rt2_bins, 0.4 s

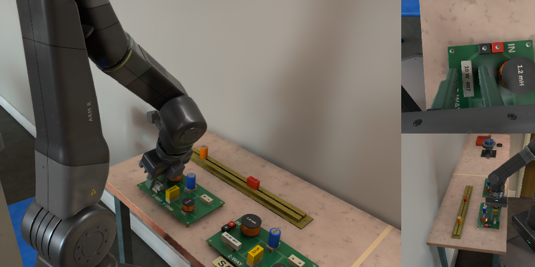R 328 -67 37, 27 37 -89, 82 -57 1, 26. Camera -365 -304 563, 86 16 -47, 21 -98 4

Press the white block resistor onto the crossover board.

0 126 129 162 128 128 128 195
